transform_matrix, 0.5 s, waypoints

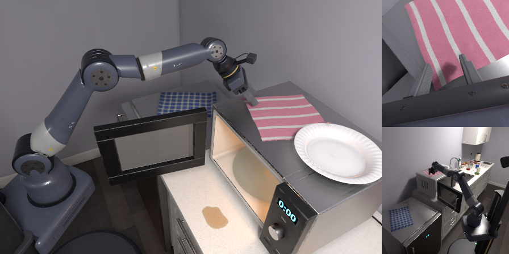R 449 -621 1231, 17 -64 -75, -97 -26 0, 50. Camera -360 -664 1761, 72 24 -65, 32 -95 0
matrix: 0.194 -0.967 0.168 0.449 -0.724 -0.257 -0.641 -0.621 0.662 0.002 -0.749 1.231; gripper: 0.050

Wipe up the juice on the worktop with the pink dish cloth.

matrix: 0.194 -0.966 0.168 0.449 -0.724 -0.257 -0.640 -0.621 0.662 0.002 -0.750 1.229
